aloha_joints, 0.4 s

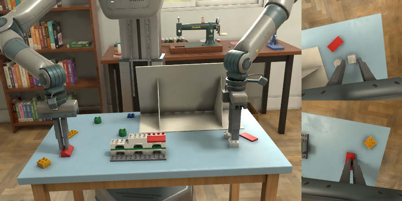R joints 58 29 -91 85 -118 72 50, 583 -157 31, 0 0 -100, 19 -98 0, 9. L joints 67 63 -111 100 69 -53 -37, 477 441 51, 0 0 -100, 99 12 0, 46. Torso joints 845. Base. Camera 1476 335 557, -92 -17 -36, -17 98 -5
[1.177, 1.098, -1.931, 1.745, 1.203, -0.918, -0.644, 0.36, 1.007, 0.506, -1.585, 1.482, -2.056, 1.253, 0.867, 0.07, 0.845, 0.000, 0.000, 0.000]

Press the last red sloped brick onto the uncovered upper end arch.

[1.177, 1.099, -1.931, 1.746, 1.202, -0.918, -0.645, 0.36, 1.009, 0.458, -1.516, 1.551, -2.076, 1.371, 1.297, 0.00, 0.845, 0.000, 0.000, 0.000]
